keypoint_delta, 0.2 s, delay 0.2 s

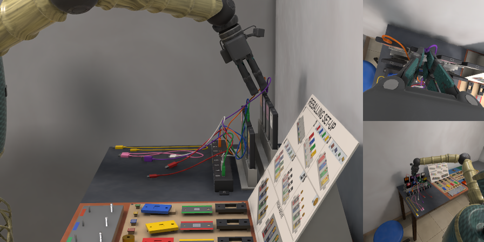R 199 297 1630, 44 90 -2, -4 0 -100, 10. Base. Camera 521, -1 23 97, 100 3 0

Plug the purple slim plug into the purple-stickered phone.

R500504504500501496500501505 B500500500
